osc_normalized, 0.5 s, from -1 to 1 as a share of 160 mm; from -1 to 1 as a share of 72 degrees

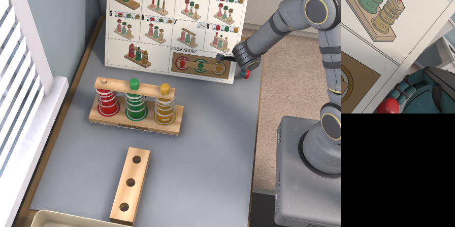R 272 -317 793, 0 1 -100, -34 -94 -1, 24, tips 13 21 104, 20 57 105, 5 57 105. Base. Camera 386 598 1848, 8 -56 -83, -99 -16 2

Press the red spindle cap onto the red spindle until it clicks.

[0.001, 0.002, -0.020, 0.000, 0.000, 0.000, 0.86, 0.005, 0.033, -0.011, -0.001, -0.006, -0.004, 0.002, -0.015, -0.011, 0.000, 0.000, 0.000]
